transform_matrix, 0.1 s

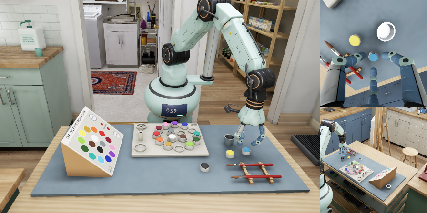R 489 225 71, 0 -1 -100, -49 87 -1, 44, tips 0 -30 147, 26 15 147, -26 15 147. Base. Camera 1213 -172 591, -89 7 -45, 6 100 3
matrix: -0.872 -0.490 0.001 0.489 -0.490 0.872 -0.006 0.225 0.002 -0.006 -1.000 0.071; gripper: 0.044; thumb: 0.000 -0.030 0.147; index: 0.026 0.015 0.147; middle: -0.026 0.015 0.147
base: 0.000 0.000 0.000

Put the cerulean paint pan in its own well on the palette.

matrix: -0.872 -0.490 0.007 0.496 -0.490 0.872 -0.001 0.234 -0.006 -0.004 -1.000 0.059; gripper: 0.045; index: 0.025 0.015 0.147
